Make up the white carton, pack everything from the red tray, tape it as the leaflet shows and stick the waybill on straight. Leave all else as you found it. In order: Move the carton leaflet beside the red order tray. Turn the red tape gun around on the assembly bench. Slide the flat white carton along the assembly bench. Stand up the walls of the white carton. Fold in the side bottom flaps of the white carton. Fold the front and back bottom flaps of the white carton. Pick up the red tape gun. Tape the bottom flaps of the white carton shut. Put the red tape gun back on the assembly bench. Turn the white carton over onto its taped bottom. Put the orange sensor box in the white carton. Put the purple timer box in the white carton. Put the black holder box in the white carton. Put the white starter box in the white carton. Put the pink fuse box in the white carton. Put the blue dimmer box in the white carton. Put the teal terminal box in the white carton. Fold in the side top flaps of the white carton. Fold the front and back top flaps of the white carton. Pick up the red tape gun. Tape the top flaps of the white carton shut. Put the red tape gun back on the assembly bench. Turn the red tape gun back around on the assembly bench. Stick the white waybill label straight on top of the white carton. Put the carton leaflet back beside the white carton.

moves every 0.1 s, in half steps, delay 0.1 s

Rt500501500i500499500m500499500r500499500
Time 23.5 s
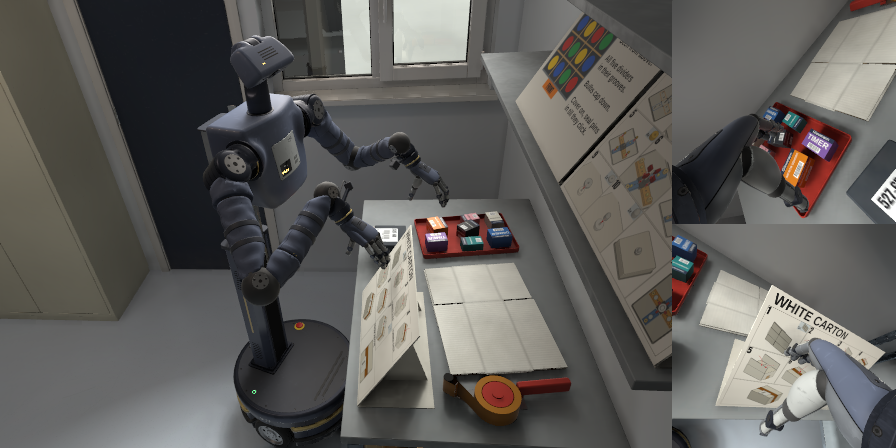C535 R506722521500600500590500457096t515488623i521606624m504606625r487607622l472604602e438699469 L561730602500600500410500543096t515512623i521394624m504394625r487393622l472396602e500721671

R509470491498496504500t500509501i500491501m500491500r500491500l500493504
R523426477497492510500t500511501i500487501m500488500r500488500l500491505e542454489
R535398466494488515500t500515501i500486501m500488500r500488500l501491504e556406473
R539392461491486519500t500513500i500488500m500488500r500488500l501490504e553368464
R544394453491484521500t500512500i500490500m500488500r500488500l500492503e537352466
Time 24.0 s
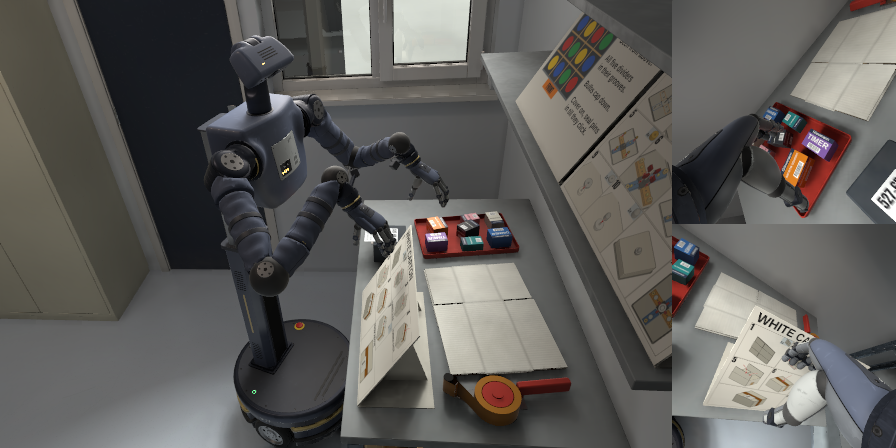C535 R513701513488599494593509465068t515506624i521587626m504590625r488590622l473592608e448681465 L561730602500600500410500543096t515512623i521394624m504394625r487393622l472396602e500721671

R547400448491482523500t500506500i500498500m500498500r500493500l500494502e529360482
R554412438490480527500t501522498i500489499m500494499r500495500l500494500e530392500
R566430430488476531500t500504500i500498500m500498500r500498500e537412513
R574464423486474532500t501518497i500489499m500492499e541434523 Le500496502
R579502417485472534500t499491500i500503500m500499500e550462533
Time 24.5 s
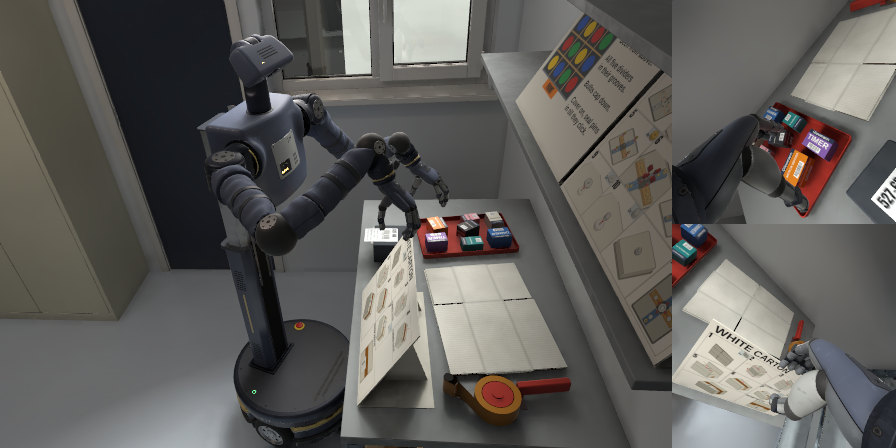C535 R526683497467592481594530481046t515520624i521579625m504583625r488583622l473584609e457653465 L561730602500600500410500543096t515512623i521394624m504394625r487393622l472396602e500720671

R574542423486474532500
R563574434486476528500t499488501
R540570455490484519500
R515538478495492507500
hold
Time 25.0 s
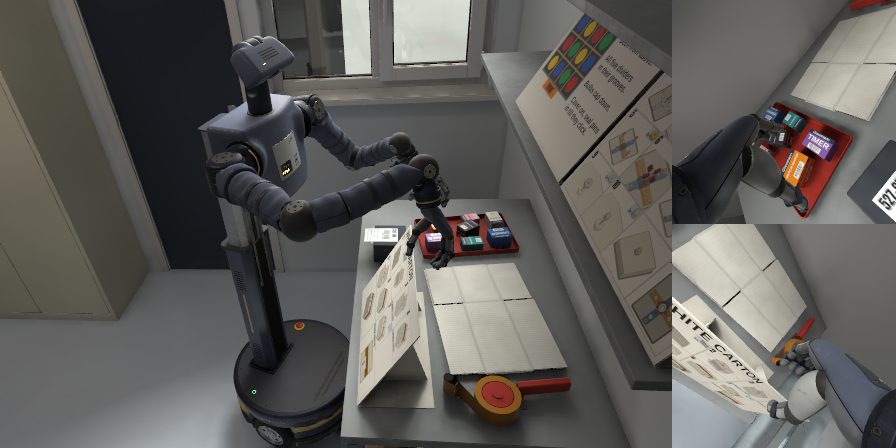C535 R540695482452581467587549493055t514512624i521582625m504583625r488583622l472584609e468655473 L561730602500600500410500543096t515512623i521394624m504394625r487393622l472396602e501721671

hold
hold
hold
R502502500
R502502500
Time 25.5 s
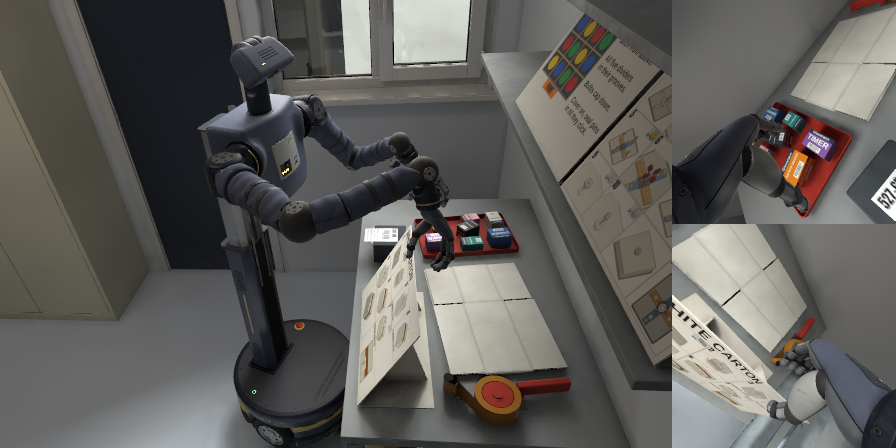C535 R539695482452581466587548493055t514512624i521582625m504583625r488583622l472584609e467655472 L561730602500600500410500543096t515512623i521394624m504394625r487393622l472396602e501721671

hold
hold
hold
R498504502t501502500i500499500r500499500l500498500
R486524502t501506500i500495500m500495500r500495500l500494500
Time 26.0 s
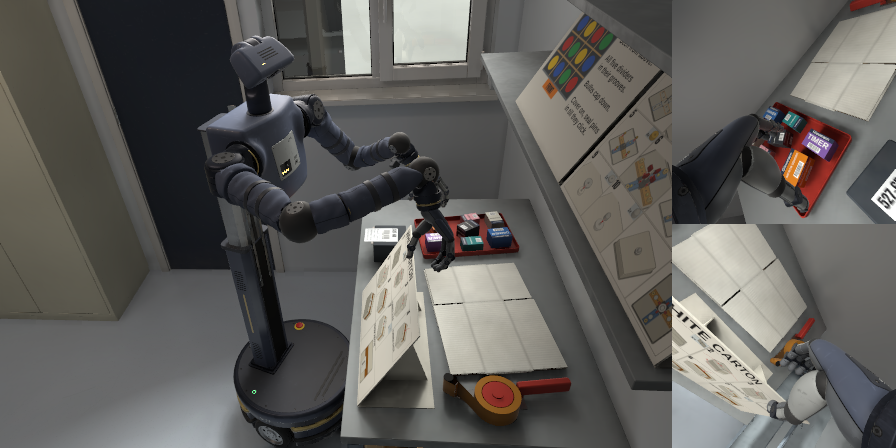C535 R539696482452581466587548493054t515513624i521581625m504582625r488582622l472583609e467655472 L561730602500600500410500543096t515512623i521394624m504394625r487393622l472396602e501721671

R471546502l500494500
R467554502i500495500r500495500l500494500
R469550502t500504500i500495500m500496500r500495500l500494500
R473544503i500495500m500496500r500495500l500494500
R479538503t499503500i500496500m500496500r500495500l500494500
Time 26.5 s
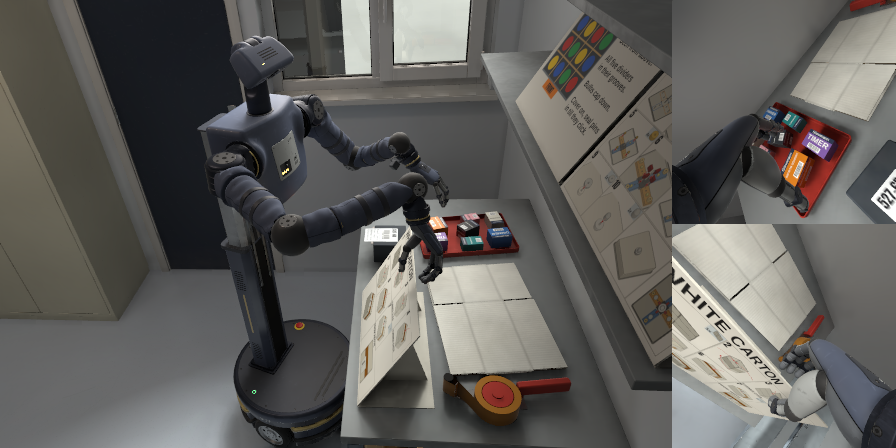C535 R531709483452581466587548493039t515520624i521573625m504575625r488574622l472573609e461662468 L561730602500600500410500543096t515512623i521394624m504394625r487393622l472396602e501721671

R488524502t500503500i500496500m500496500r500495500l500494500
Rt500503500i500496500m500496500r500495500l500495500
Rt500504500i500496500m500496500r500495500l500495500
Rt500504500i500496500m500496500r500495500l500495500
Rt500504500i500496500m500496500r500495500l500495500
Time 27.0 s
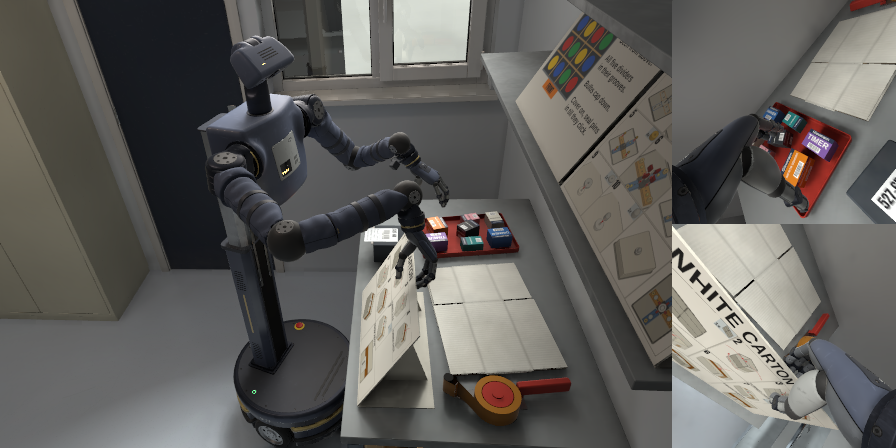C535 R530711483452581466587548493030t515524624i521568625m504570625r488567622l472566609e460664467 L561730602500600500410500543096t515512623i521394624m504394625r487393622l472396602e501721671

Rt500504500i500496500m500496500r500495500l500495500
Rt500504500i500496500m500496500r500495500l500496500
Rt500504500i500496500m500496500r500495500l500495500
Rt500504500i500495500m500496500r500495500l500496500
Rt500504500i500495500m500496500r500494500l501495500
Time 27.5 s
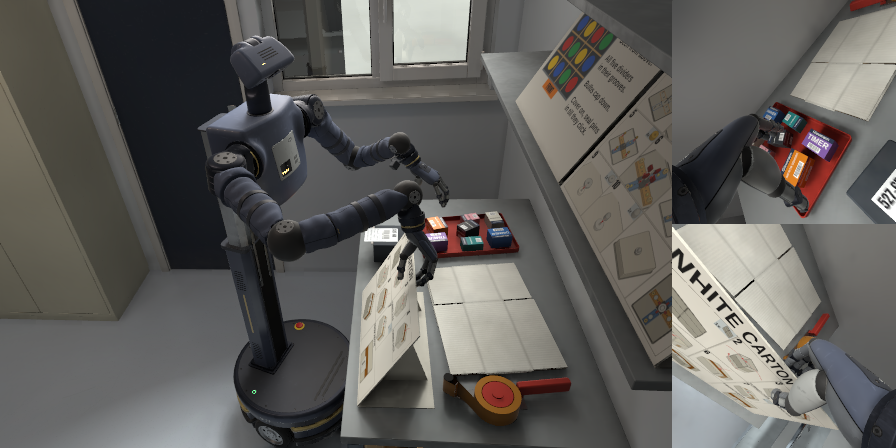C535 R530711483452581466587548493018t515529624i521561625m504563625r488559622l472558609e460664467 L561730602500600500410500543096t515512623i521394624m504394625r487393622l472396602e501721671

Rt500504500i500495500m500496500r500494500l501500500
Rt500504500i500495500m500496500r500494500
Rt499504500i500495500m500496500r500499499l500502500
Rt499504500i500495500m500496500r500500499
Rt500504500i500495500m500496500
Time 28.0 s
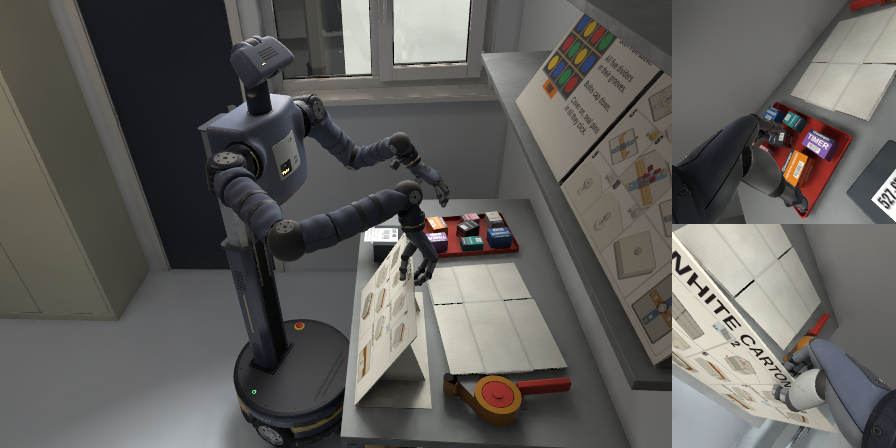C535 R530711483452581466587548493005t515535624i521554626m504557625r487555622l473558609e460664467 L561730602500600500410500543096t515512623i521394624m504394625r487393622l472396602e501721671

R500498500t500505500i500500499m500496500
R500490500t500505500i500501499m500496500
R498476500t500501500i500499499m500498500
R500456500t502515494i499487496m500496498r500498499
R500440500t504530484i498478491m501492495r501496498l500499500e504468501
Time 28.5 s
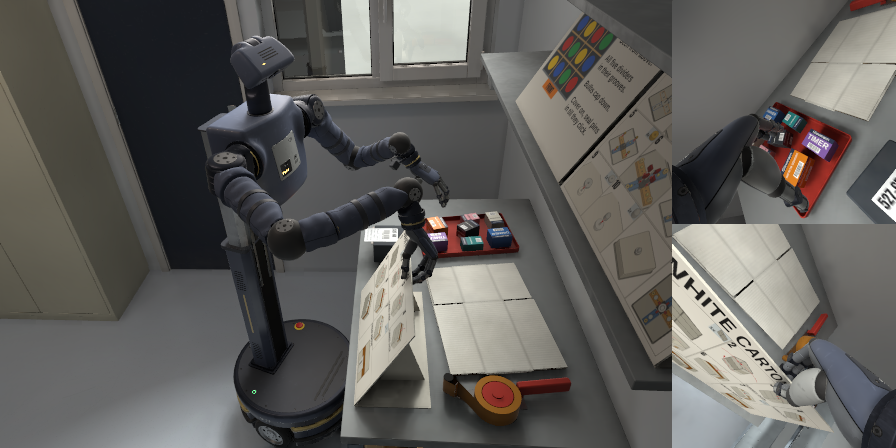C535 R530706483452581466587548493000t515539624i521554626m504554626r487555621l473558609e460662467 L561730602500600500410500543096t515512623i521394624m504394625r487393622l472396602e501721671

R500428502t506541474i497473486m501488492r501495498l500498500e504460501
R500424502t505539476i497473486
R500422502i497472485m500489494l500498500
R500422500i497471485
R500422500l500498500e509452509
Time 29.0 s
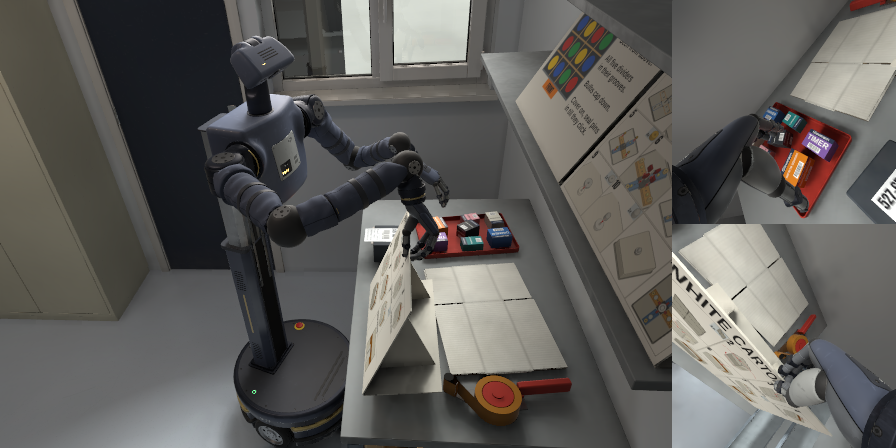C535 R531685483453581466587548493000t516541623i521554626m504553624r488551620l472556609e462652468 L561730602500600500410500543096t515512623i521394624m504394625r487393622l472396602e501721671

R500428502e503444508
R500454502e501460506
R498482502l501498499
R500498500
hold
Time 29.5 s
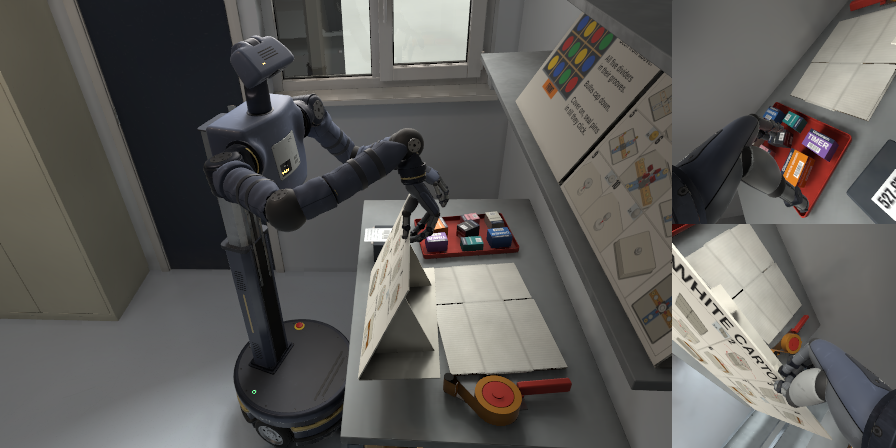C535 R530677483453581466587548493000t516541623i521553626m504552624r488551620l473553608e462644469 L561730602500600500410500543096t515512623i521394624m504394625r487393622l472396602e501721672

R500496500
R500480500
R500462502e499470506
R500454502e497458508
R498456502e499464508
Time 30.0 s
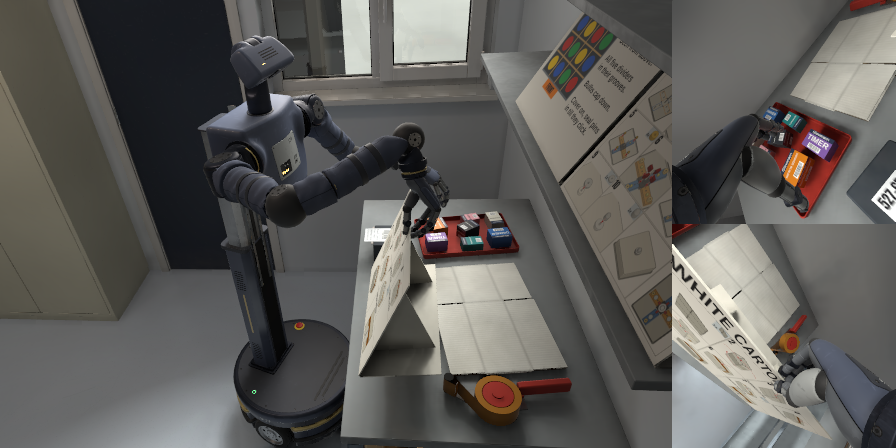C535 R531671483453581466587548493000t516541623i521553626m504552624r488551620l473553608e462639470 L561730602500600500410500543096t515512623i521394624m504394625r487393622l472396602e501720672

R498472502
R500488500
hold
Rt503538477i497471484m500490495r500498499
hold
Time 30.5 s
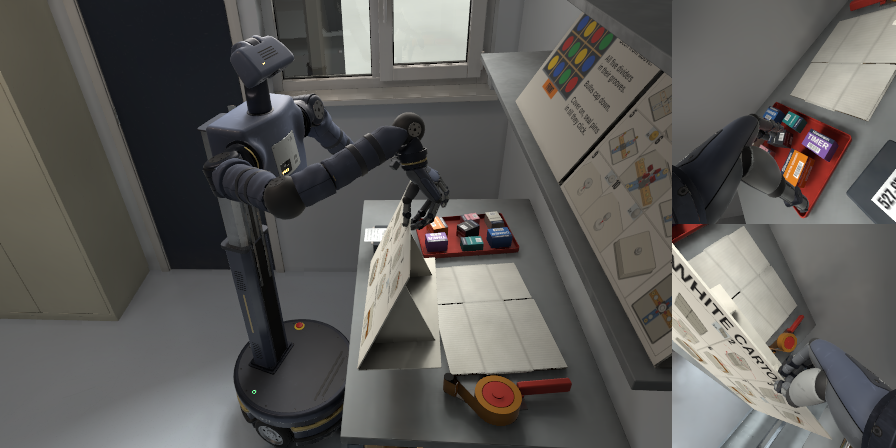C535 R531668483453581466587548493000t516541624i521553626m503552624r488551620l473553608e462637471 L561730602500600500410500543096t515512623i521394624m504394625r487393622l472396602e500720672

hold
R498498502
R496496501
hold
hold
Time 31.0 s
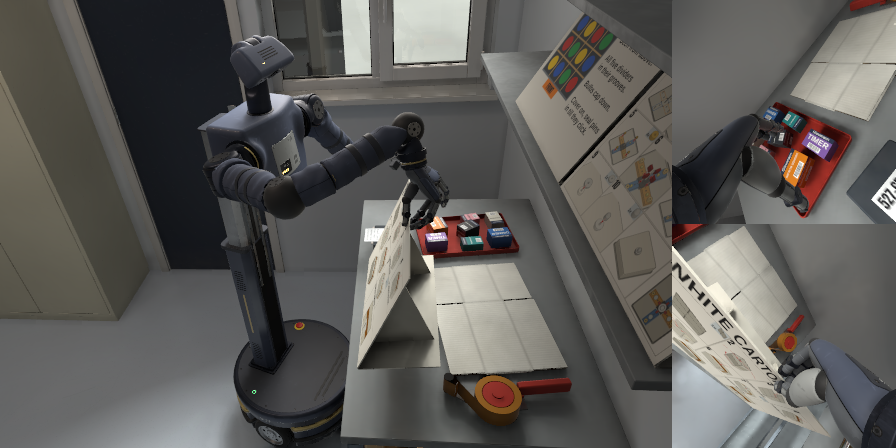C535 R530668483453581466587548493000t516541624i522553626m502552624r488551620l473553608e462637470 L561730602500600500410500543096t515512623i521394624m504394625r487393622l472396602e501720672

hold
B500500501
B500500507
B500500515
B500500524
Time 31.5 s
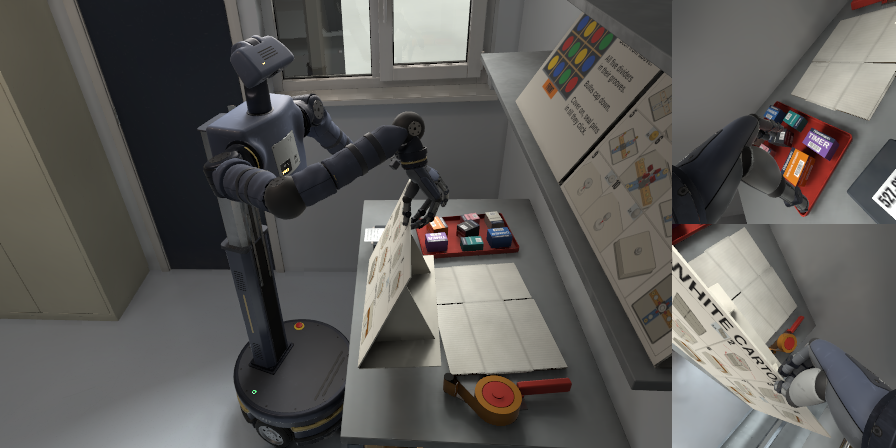C535 R532668485453581466588548495000t516541624i522553626m502552624r488551620l473553608e464637471 L561730604500600500409500541096t515512623i521394624m504394625r487393622l472396602e499720673

R501498504 L499500504 B500500532
R501498506t502538477i497471484 B500500539
L499500504 B500500546
B500500553
R500498502 B500500560
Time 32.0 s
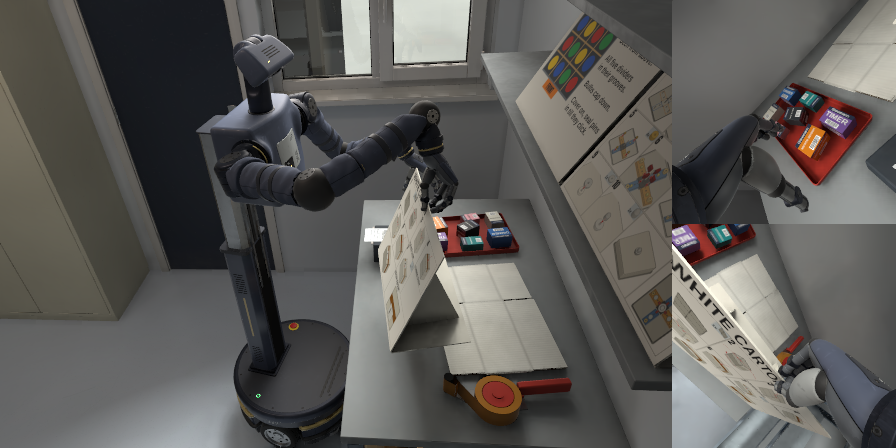C535 R549668506460581458587548510000t515541623i521553626m502552624r488551619l473553608e482637479 L557730629500600500403500525096t515512623i521394624m504394625r487393622l472396602e486720684

B500500566
R501498504 B500500571
B500500575
L498500502 B500500578
L498498502 B500500581
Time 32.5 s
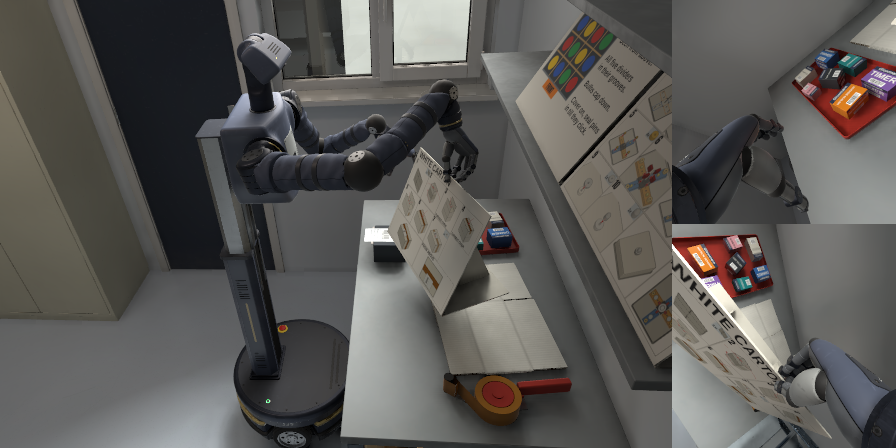C535 R569668544473581449581548533000t515541623i521553626m502552624r488550619l473553608e511637499 L542730664500600500400500498096t515512623i521394624m504394625r487393622l472396602e460720697

L498498502 B500500583
B500500585
B500500585
B500500585
B500500583
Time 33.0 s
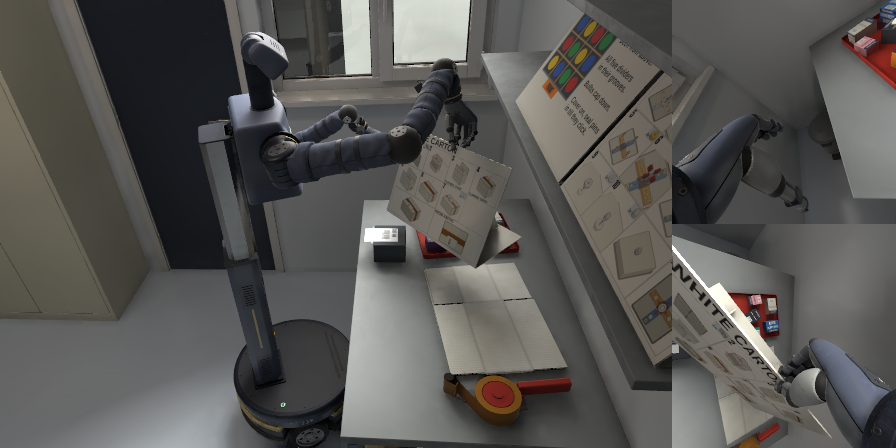C535 R577668592490581443567548557000t515541623i521553626m502552624r488550619l473553608e535637531 L515730698500600500406500467096t515512623i521394624m504394625r487393622l472396602e426720704

Rt501538477i497470483m503490494 B500500581
B500500578
B500500575
Rm500491495 B500500570
B500500565
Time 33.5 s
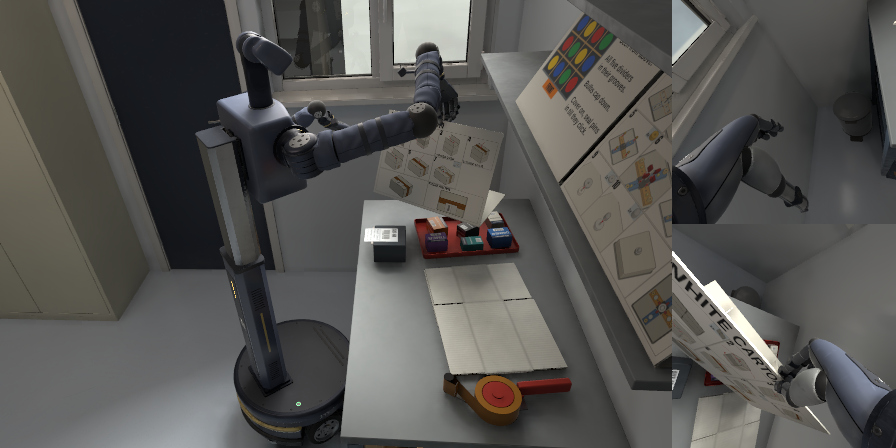C535 R572668634506581442549548573000t515541624i521553626m506553624r488551620l473553608e549637565 L483730719500600500418500442096t515512623i521394624m504394625r487393622l472396602e395720700

B500500558
B500500552
R501498496 B500500545
L502498498 B500500538
B500500530
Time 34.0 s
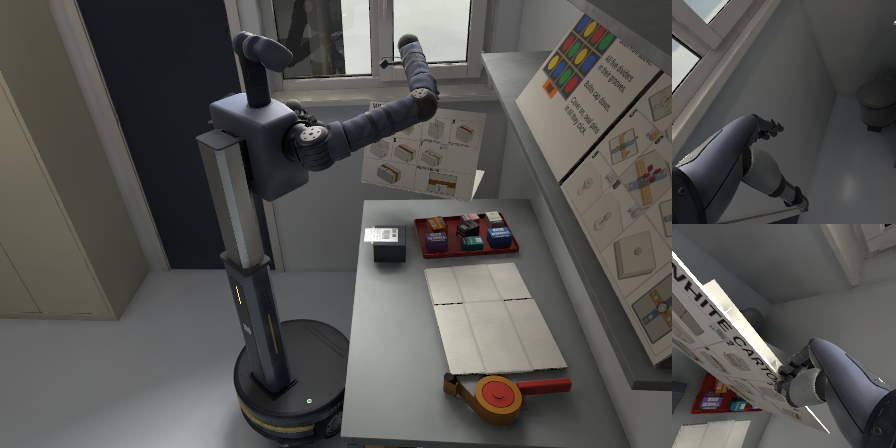C535 R563668659516581444535548580000t515541624i521553626m505553624r488551620l473553608e552637589 L461730727500600500429500429096t515512623i521394624m504394625r487393622l472396602e376720694

L502500498 B500500522
R501498496 B500500514
hold
hold
L500498498
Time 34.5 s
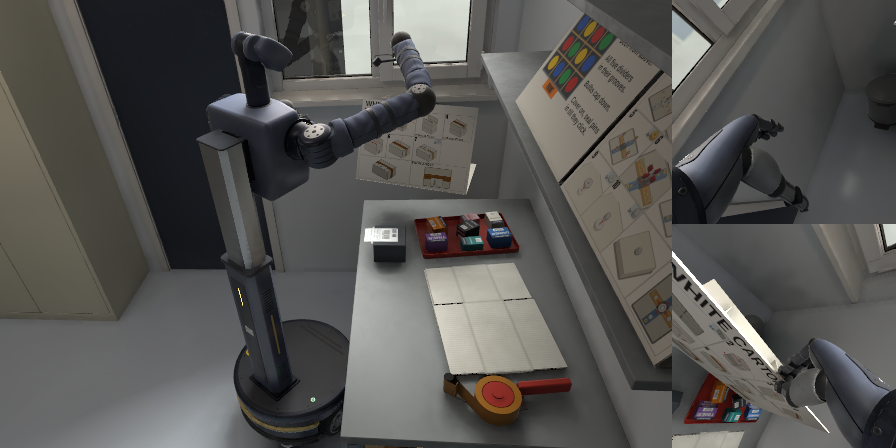C535 R560668663518581445532548581000t515541624i521553626m505553624r488551620l473553608e552637594 L456730729500600500432500427096t515512623i521394624m504394625r487393622l472396602e372720691

hold
hold
L500500500
hold
hold
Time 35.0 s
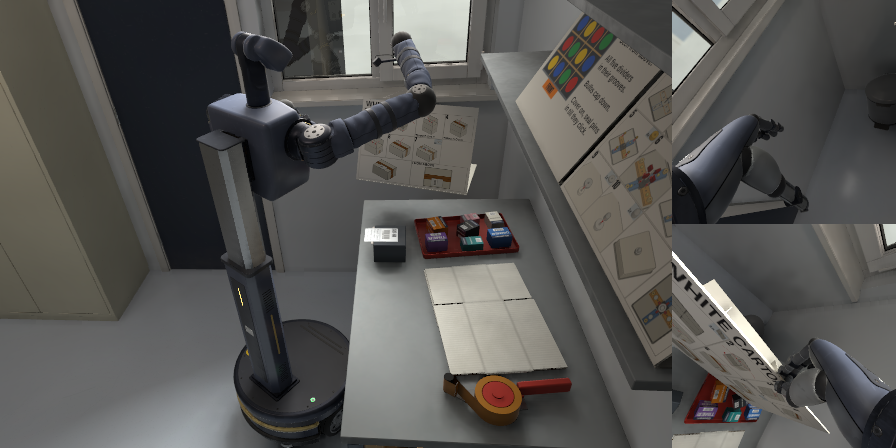C535 R560668663518581445533548581000t515541624i521553626m505553624r488551620l473553608e552637594 L456730728500600500432500427096t515512623i521394624m504394625r487393622l472396602e372720691

hold
R520508505498490502500
R539518511496480501500
R547522512494476501500t501537478r500498499
R547522512494476501500
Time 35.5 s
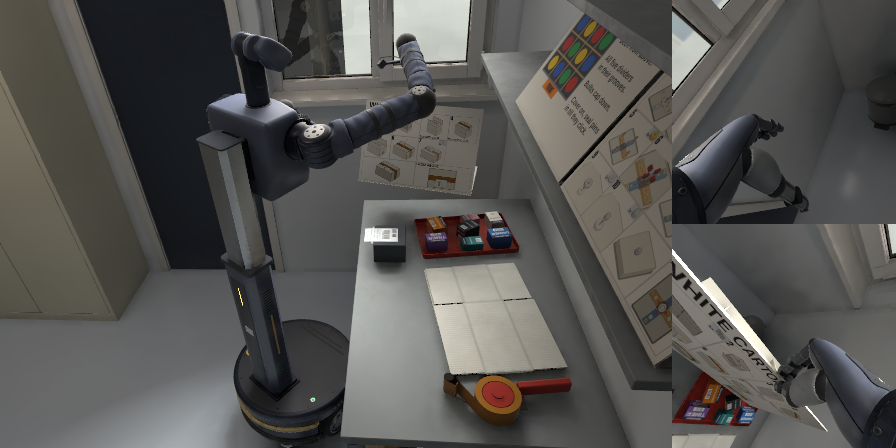C535 R567671665523580445523550583000t515541624i521553626m505553625r488551619l473553608e552639595 L456730728500600500432500427096t515512623i521394624m504394625r487393622l472396602e372720691

R547522512494476501500
R547522512494474501500
R545524510494474501500
R545530510496476501500
R539540509496480499500
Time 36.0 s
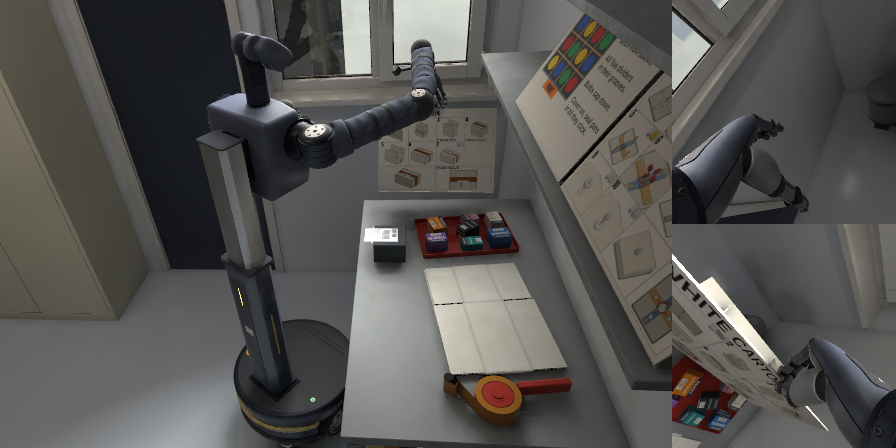C535 R582679668535578448501555583000t515541624i521553626m505553624r488550619l473553608e552643598 L456730728500600500432500427096t515512623i521394624m504394625r487393622l472396602e372720691

R531550508496484499500
R520556505498488500500
R510558503
R502558500e504520497
R498558498498500500500
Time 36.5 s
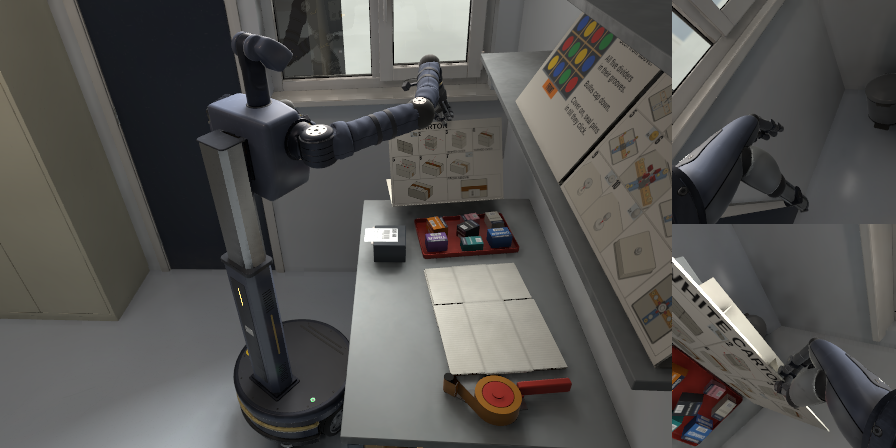C535 R586693670539577450496556583000t515541624i521553626m505553624r488550619l473553608e552650599 L456730728500600500432500427096t515512623i521394624m504394625r487393622l472396602e372720691

R498556498
R498554500
R498534500
hold
hold
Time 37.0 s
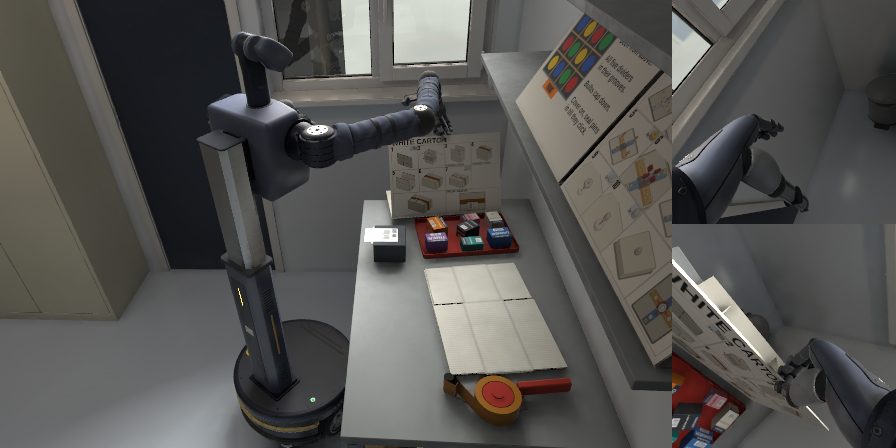C535 R586704669539577449496557582000t515541624i521553626m505553624r488550619l473553608e553655598 L457730728500600500432500427096t515512623i521394624m504394625r487393622l472396602e372720692

hold
hold
R500508502496502498500
R500518502492504497500
R498520500494504497500
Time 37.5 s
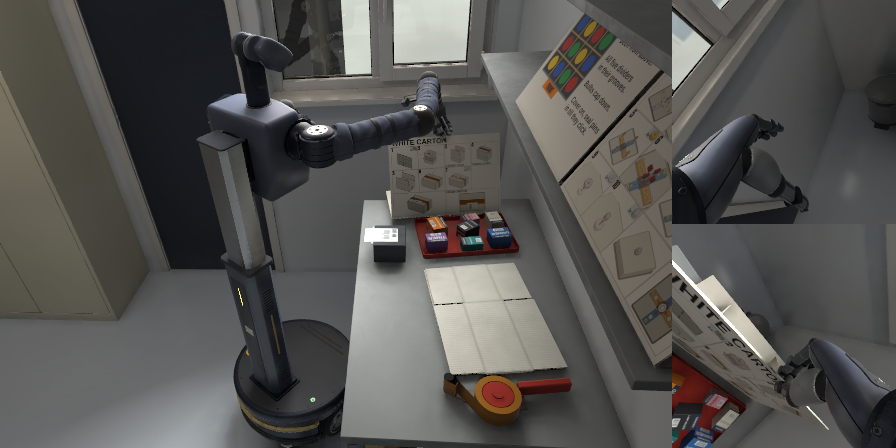C535 R586706669539575447497558581000t515541624i521553626m505553624r488550619l473553608e552655599 L456730728500600500432500427096t515512623i521394624m504394625r487393622l472396602e372720692

R498514500i497469482
hold
R498500500498500500500
R500500500
hold
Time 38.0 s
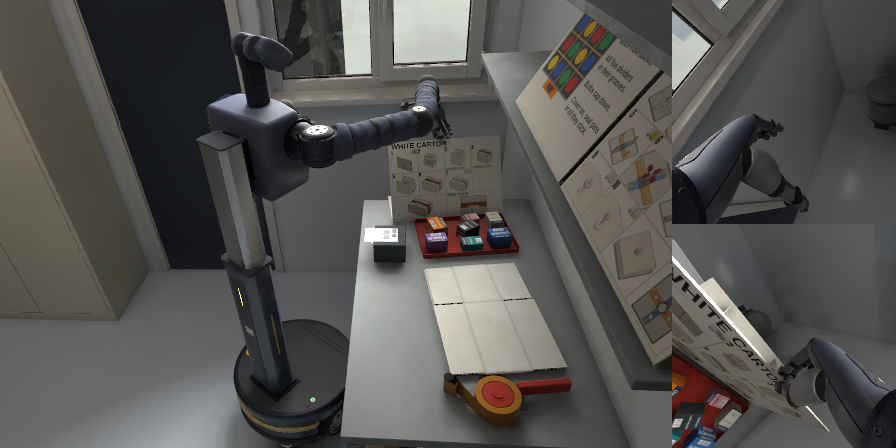C535 R585708669539574446498559581000t515541624i521552626m505552624r488550619l473553608e552656600 L456730728500600500432500427096t515512623i521394624m504394625r487393622l472396602e372720692

R500500500500500500500t501529485i498476488m500493497
Rt500511496i499492497m500498499r500499500
Rt500499500i500501500m500501500r500501500l500501500
Rt500498500i500502500m500502500r500503500l500502500
Rt500498500i500503500m500504500r500504500l500504500
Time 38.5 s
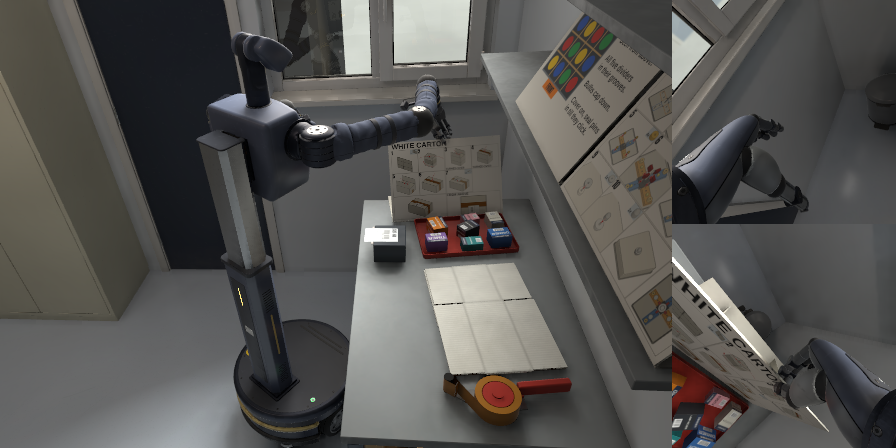C535 R585708669539575446498559581001t515538624i521554626m505554625r488551619l473554608e552656600 L456730728500600500432500427096t515512623i521394624m504394625r487393622l472396602e372720692

Rt500497500i500504500m500504500r500505500l500505500
Rt500488500i500514499m500512500r500513502l498512501
Rt500480500i500518499m500518500r500520502l499516502
Rt500475500i500522500m499522501r500523502l499524501
Rt500482500i500518500m499518501r500516501l500520500
